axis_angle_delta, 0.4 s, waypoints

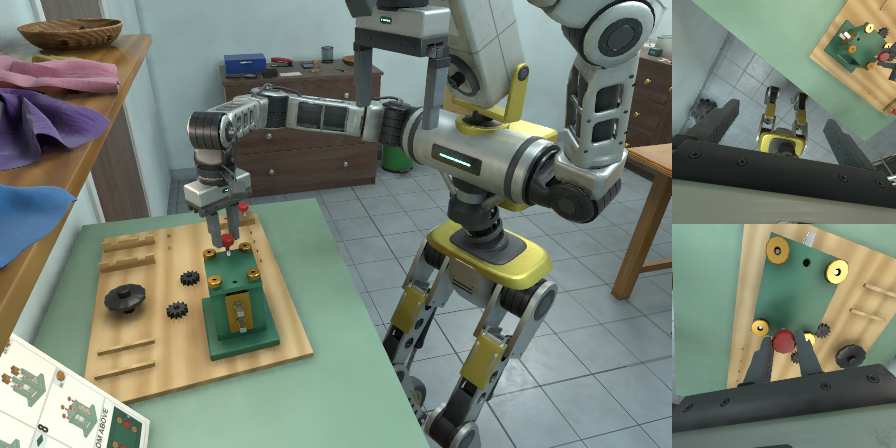R 518 -201 1013, 0 0 -100, 99 16 0, 29. L 392 94 1305, 0 0 -100, 0 -100 0, 110. Base. Camera 830 507 1486, -54 -66 -51, -77 64 0

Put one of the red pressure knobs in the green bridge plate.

right position: 0.0 0.0 0.0; rotation: 0.00 0.00 -1.00 29.8; gripper: 1.9
left position: 0.0 0.0 0.0
base: 0.0 0.0 0.0
